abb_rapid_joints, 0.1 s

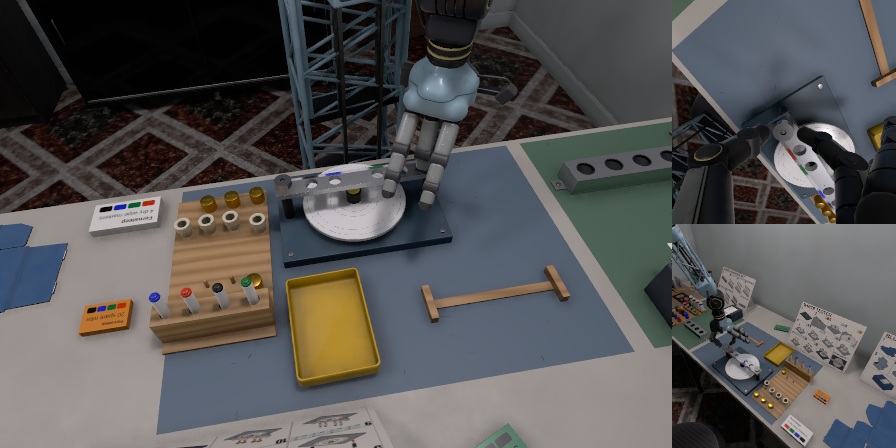R joints -14 33 -26 132 39 21 1, 521 -71 119, 0 -1 -100, 70 -72 1, 35, tips 0 -31 175, 30 124 157, 0 28 178, -30 125 157. Torso joints 603. Base. Camera 1010 -391 620, -62 18 -77, 34 94 -6
MoveAbsJ [-14.3,33.4,-26.0,132.5,39.0,21.5,0.9], vmax, fine, tool0;
g_MoveTo 35.3;
Set_thumb [0.0,-30.6,175.4];
Set_index [30.3,124.1,157.4];
Set_middle [0.0,28.0,178.0];
Set_ring [-30.3,124.7,156.7];
Set_torso [602.8];
Set_base [0.0,0.0,0.0];

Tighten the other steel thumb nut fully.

MoveAbsJ [-14.0,33.7,-25.6,132.4,39.3,21.2,0.8], vmax, fine, tool0;
g_MoveTo 25.2;
Set_thumb [0.0,-24.1,175.4];
Set_index [30.3,123.9,157.5];
Set_middle [0.0,23.0,178.0];
Set_ring [-30.3,124.8,156.7];
